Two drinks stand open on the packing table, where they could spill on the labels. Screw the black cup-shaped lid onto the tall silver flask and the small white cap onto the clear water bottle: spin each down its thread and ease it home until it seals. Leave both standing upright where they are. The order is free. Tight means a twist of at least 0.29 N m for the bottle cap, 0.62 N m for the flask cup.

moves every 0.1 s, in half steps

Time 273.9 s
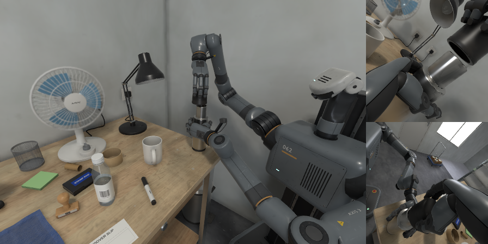C525 R523550437500600500498500400057t517511624i527582624m506587624r485579621e567570491 L522588440516507598599499484069t516504623i527420625m506419625r484420621e578605312

Li500505500m500505500r500505500
Li500505500m500505500r500505500
Li500505500m500505500r500505500
Li500505500m500505500r500499500
Li500505500m500505500r500499500
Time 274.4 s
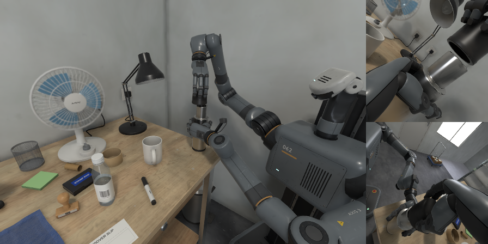C525 R523550437500600500498500400057t517511624i527582624m506587624r485579621e567570491 L522588440516507598599499484061t516505623i526428625m506427625r485426621e578605312

Li500505500m500505500
Li500499500m500505500
Lt501488502i500504499m500502499r500501500
Lt501472502i499512497m500505498r500503499
Lt502458498i498520494m500509496r500505499
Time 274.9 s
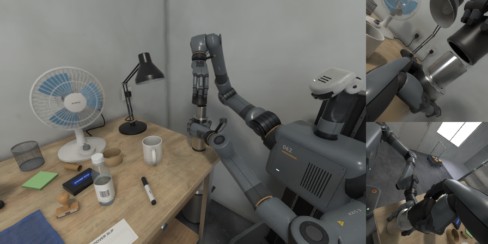C525 R523550436500600500498500400057t517511624i527582624m506587624r485579621e567570491 L522588440516507598599499484054t517500624i526430625m506431625r485425621e578605312

Lt502460496i498523492m500512495r500506499
Lt502465497i498524492m500513495r501507499
Lt501469497
hold
hold
